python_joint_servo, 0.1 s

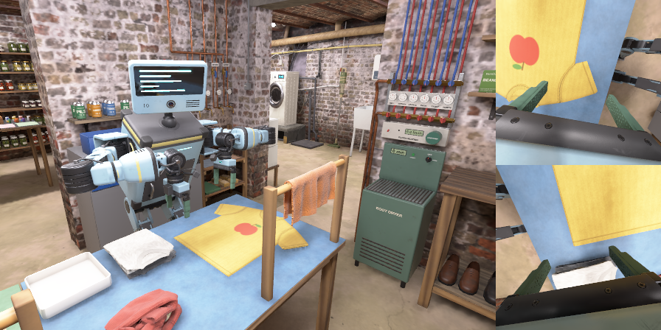R joints 123 42 -87 120 96 -93 -14, 428 -160 951, 0 0 -100, 100 4 0, 110. L joints 122 44 -83 136 92 -87 2, 367 127 961, 10 -13 -99, -99 0 -10, 110. Torso joints 385. Base. Camera 1345 -670 1478, -68 66 -32, 70 72 1
right.servo_j([2.150, 0.733, -1.527, 2.089, 1.669, -1.630, -0.252])
right.gripper.move(0.110)
left.servo_j([2.129, 0.766, -1.446, 2.366, 1.614, -1.527, 0.033])
left.gripper.move(0.110)
torso.move(0.385)
base.move(0.000, 0.000, 0.000)

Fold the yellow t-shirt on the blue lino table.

left.servo_j([2.117, 0.775, -1.448, 2.383, 1.660, -1.597, 0.066])
